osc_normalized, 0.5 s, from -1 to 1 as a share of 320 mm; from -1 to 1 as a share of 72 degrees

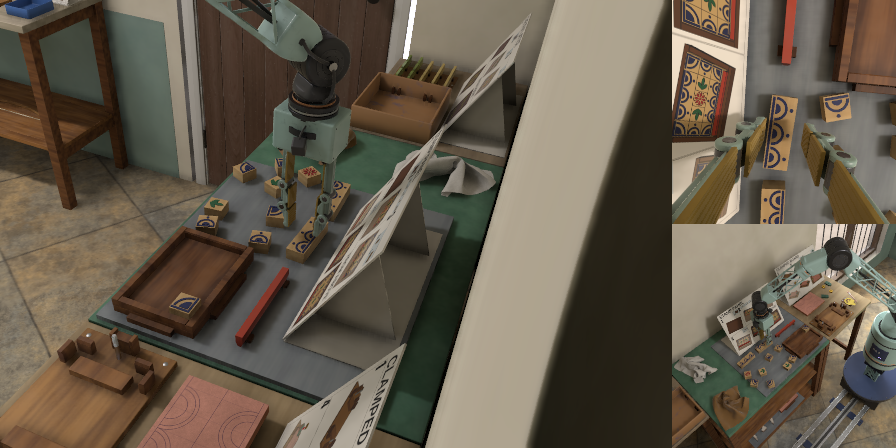R 688 -550 912, -3 2 -100, 5 100 1, 52. Base. Camera -201 -897 1645, 75 24 -61, 35 -93 7

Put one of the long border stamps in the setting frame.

[0.030, -0.013, -0.005, 0.000, 0.000, 0.000, 0.41, 0.000, 0.000, 0.000]
